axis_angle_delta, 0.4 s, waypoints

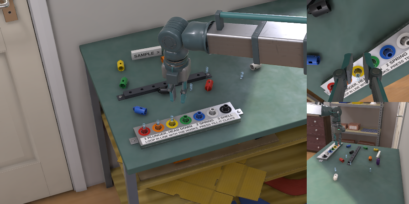R 592 -364 73, -3 -6 -100, -91 42 0, 17. Base. Camera 742 738 1059, -5 -74 -67, -99 11 -5

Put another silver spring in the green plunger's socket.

position: -5.6 -10.5 -2.7; rotation: 0.88 -0.47 0.02 3.6
base: 0.0 0.0 0.0
